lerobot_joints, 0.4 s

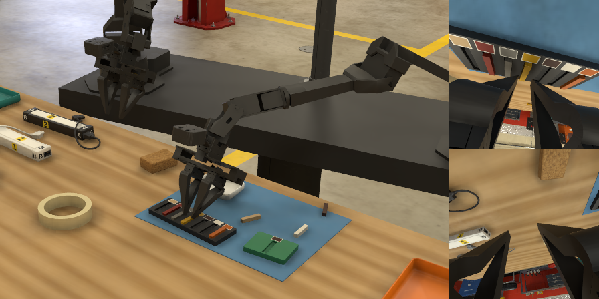R joints 39 8 110 -25 49 67, 425 -257 122, 41 -8 -91, 23 97 2, 40. L joints 48 63 35 -26 53 42, 578 6 31, 59 -13 -80, 26 96 3, 19. Camera 1523 501 657, -82 -37 -43, -43 90 3
{"right_j1.pos": 39.2, "right_j2.pos": 7.6, "right_j3.pos": 110.3, "right_j4.pos": -25.2, "right_j5.pos": 48.7, "right_j6.pos": 67.1, "right_grip.pos": 60, "left_j1.pos": 47.7, "left_j2.pos": 63.4, "left_j3.pos": 35.3, "left_j4.pos": -25.6, "left_j5.pos": 52.6, "left_j6.pos": 42.3, "left_grip.pos": 28}

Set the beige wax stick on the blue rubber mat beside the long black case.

{"right_j1.pos": 39.2, "right_j2.pos": 7.5, "right_j3.pos": 110.3, "right_j4.pos": -25.2, "right_j5.pos": 48.7, "right_j6.pos": 67.1, "right_grip.pos": 60, "left_j1.pos": 46.4, "left_j2.pos": 57.3, "left_j3.pos": 41.6, "left_j4.pos": -20.0, "left_j5.pos": 53.1, "left_j6.pos": 32.8, "left_grip.pos": 36}
